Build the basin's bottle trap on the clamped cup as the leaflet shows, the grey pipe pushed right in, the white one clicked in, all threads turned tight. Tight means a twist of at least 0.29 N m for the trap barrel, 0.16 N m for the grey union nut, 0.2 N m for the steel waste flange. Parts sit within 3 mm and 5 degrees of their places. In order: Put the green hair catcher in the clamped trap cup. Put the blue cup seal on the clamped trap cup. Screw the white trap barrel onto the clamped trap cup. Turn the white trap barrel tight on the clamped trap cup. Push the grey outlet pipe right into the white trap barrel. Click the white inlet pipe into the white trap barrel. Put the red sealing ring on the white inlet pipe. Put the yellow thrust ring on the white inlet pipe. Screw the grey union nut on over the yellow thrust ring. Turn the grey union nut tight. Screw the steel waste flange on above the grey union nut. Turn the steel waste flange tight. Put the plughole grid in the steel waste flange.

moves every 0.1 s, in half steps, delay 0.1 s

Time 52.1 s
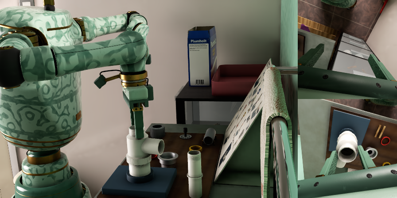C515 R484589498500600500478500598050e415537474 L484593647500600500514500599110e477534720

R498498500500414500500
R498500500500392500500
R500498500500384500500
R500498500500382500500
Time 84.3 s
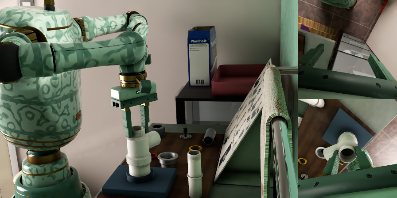C515 R484589498500600500425500434039e415534474 L484593647500600500514500599110e477534720

R498500500500390502500e502488500
R498500500500392502500
R498500500500390502500
R498500500500388502500
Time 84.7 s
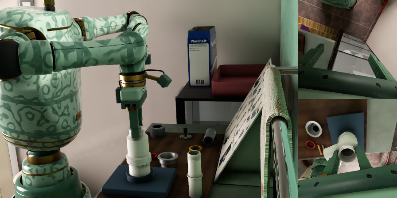C515 R484589498501600500496500400039e415532474 L484593648500600500514500599110e477534720

R498500500498390502500
R498500500498390500500
R498500500498390500500
R498500500498390500500
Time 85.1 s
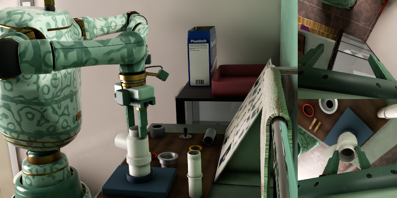C515 R484589498501600500570500429039e415532474 L484593647500600500514500599110e477534720

R498500500498392500500e500490500
R498500500498398500500
R498500500498422500500
R498500498498448500500
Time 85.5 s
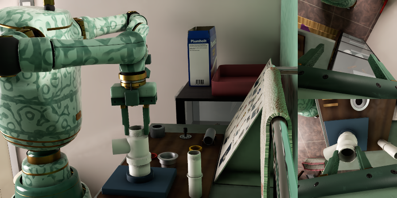C515 R484589498500600500600500497039e415531474 L484593647500600500514500599110e477534720

R498500498498474500500
hold
hold
R500500500498500500512
